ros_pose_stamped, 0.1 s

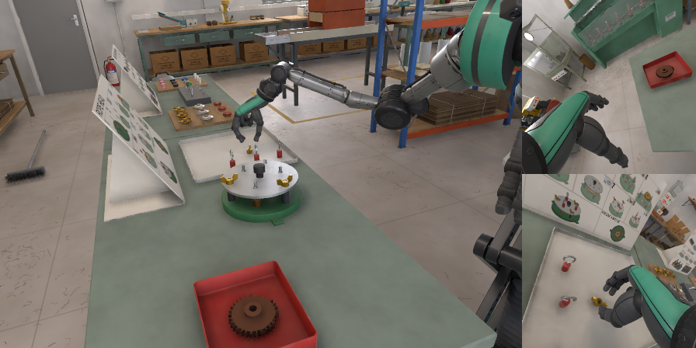R 272 -769 56, 1 0 -100, 66 -75 0, 28, tips 15 25 124, 24 68 125, 6 68 125, -10 40 66, -21 39 60. L 460 1 264, 0 0 -100, -100 0 0, 96, tips 15 12 123, 21 -106 124, 4 -106 125, -13 -107 122, -28 -104 102. Camera 891 87 468, -54 -71 -46, -77 63 -6
right_pose: {position: {x: 0.2723, y: -0.7688, z: 0.0557}, orientation: {x: 0.936, y: 0.353, z: 0.003, w: 0.002}}
right_gripper: {position: 0.0281}
right_thumb: {thumb_x: 0.0151, thumb_y: 0.0250, thumb_z: 0.1241}
right_index: {index_x: 0.0237, index_y: 0.0683, index_z: 0.1253}
right_middle: {middle_x: 0.0061, middle_y: 0.0679, middle_z: 0.1254}
right_ring: {ring_x: -0.0098, ring_y: 0.0402, ring_z: 0.0661}
right_little: {little_x: -0.0213, little_y: 0.0390, little_z: 0.0597}
left_pose: {position: {x: 0.4605, y: 0.0008, z: 0.2637}, orientation: {x: 0.707, y: -0.707, z: 0.000, w: 0.000}}
left_gripper: {position: 0.0960}
left_thumb: {thumb_x: 0.0151, thumb_y: 0.0120, thumb_z: 0.1231}
left_index: {index_x: 0.0211, index_y: -0.1057, index_z: 0.1242}
left_middle: {middle_x: 0.0040, middle_y: -0.1063, middle_z: 0.1253}
left_ring: {ring_x: -0.0125, ring_y: -0.1069, ring_z: 0.1216}
left_little: {little_x: -0.0281, little_y: -0.1044, little_z: 0.1022}

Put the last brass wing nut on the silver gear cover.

right_pose: {position: {x: 0.2723, y: -0.7694, z: 0.0529}, orientation: {x: 0.936, y: 0.353, z: 0.003, w: 0.002}}
right_gripper: {position: 0.0282}
right_thumb: {thumb_x: 0.0152, thumb_y: 0.0249, thumb_z: 0.1241}
right_index: {index_x: 0.0238, index_y: 0.0679, index_z: 0.1254}
right_middle: {middle_x: 0.0060, middle_y: 0.0681, middle_z: 0.1254}
right_ring: {ring_x: -0.0098, ring_y: 0.0403, ring_z: 0.0667}
right_little: {little_x: -0.0210, little_y: 0.0387, little_z: 0.0600}
left_pose: {position: {x: 0.4605, y: 0.0008, z: 0.2636}, orientation: {x: 0.707, y: -0.707, z: 0.000, w: 0.000}}
